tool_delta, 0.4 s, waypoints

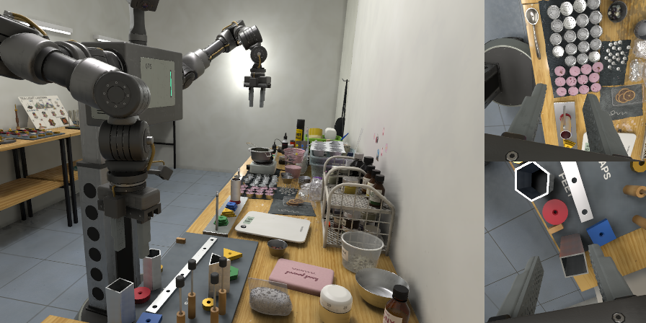R -202 314 563, 0 100 0, 91 0 -42, 49. L 66 91 1443, 0 100 0, 87 0 -49, 40. Base. Camera 461, 1 24 97, 100 -4 0

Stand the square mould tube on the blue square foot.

R460504524500499500500 L500500501500500500500 B500500500
